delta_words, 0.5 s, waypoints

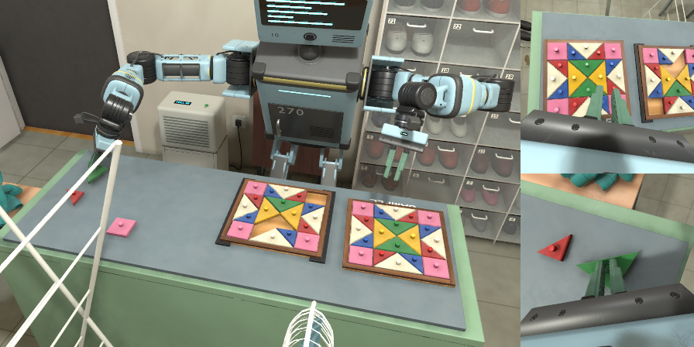R -508 809 1112, -48 87 -16, -31 0 95, 10. L 345 683 908, -26 83 -50, -89 -1 46, 15. Base. Camera 858, 1 60 80, 100 -1 0

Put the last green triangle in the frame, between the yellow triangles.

R right 46 up 41 near 19 tipaway 0 close 3 L right 0 B500500500
